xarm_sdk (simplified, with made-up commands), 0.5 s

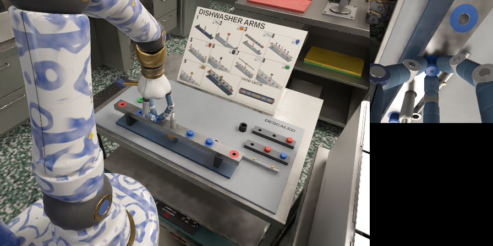R 401 85 94, 0 -1 -100, 100 0 0, 13, tips 0 -14 146, 13 8 146, -13 7 146. Base. Camera -49 -270 598, 64 36 -68, 51 -86 3
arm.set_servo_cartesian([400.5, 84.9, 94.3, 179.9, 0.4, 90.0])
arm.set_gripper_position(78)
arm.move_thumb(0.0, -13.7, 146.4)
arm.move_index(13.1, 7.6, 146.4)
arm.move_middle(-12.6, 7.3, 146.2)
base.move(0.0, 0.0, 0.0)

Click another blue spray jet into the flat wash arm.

arm.set_servo_cartesian([400.3, 84.8, 82.7, 179.9, 0.4, 90.0])
arm.set_gripper_position(147)
arm.move_thumb(0.0, 14.5, 127.7)
arm.move_index(-21.5, -12.2, 116.6)
arm.move_middle(21.4, -11.3, 117.5)
